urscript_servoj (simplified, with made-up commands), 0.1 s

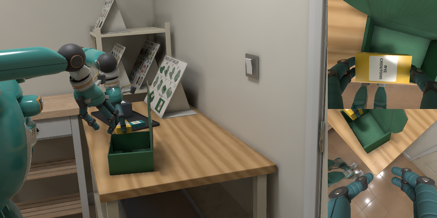R joints 80 118 -64 118 -55 66 -122, 374 -385 218, 29 32 -90, 76 -65 2, 36, tips 0 -27 146, 12 26 147, -12 26 147. L joints 106 22 -75 80 -89 88 -10, 466 -81 128, 13 0 -99, 0 -100 0, 98, tips 0 59 146, 12 -56 147, -12 -56 147. Torso joints 478. Base. Camera 280 -1489 539, 24 94 -25, 96 -26 -6
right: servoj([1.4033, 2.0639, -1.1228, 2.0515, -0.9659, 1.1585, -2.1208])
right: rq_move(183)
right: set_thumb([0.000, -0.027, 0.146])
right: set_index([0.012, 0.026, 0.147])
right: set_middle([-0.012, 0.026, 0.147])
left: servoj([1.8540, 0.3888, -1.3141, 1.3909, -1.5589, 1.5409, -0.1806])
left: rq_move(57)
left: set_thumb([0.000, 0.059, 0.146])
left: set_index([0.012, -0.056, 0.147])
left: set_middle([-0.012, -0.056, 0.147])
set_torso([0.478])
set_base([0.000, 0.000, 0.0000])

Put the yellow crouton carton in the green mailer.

right: servoj([1.4036, 2.0637, -1.1224, 2.0525, -0.9655, 1.1577, -2.1198])
left: servoj([1.8842, 0.2773, -1.3099, 1.3068, -1.5761, 1.5165, -0.3351])
left: rq_move(87)
left: set_thumb([0.000, 0.040, 0.147])
left: set_index([0.012, -0.041, 0.148])
left: set_middle([-0.012, -0.039, 0.148])
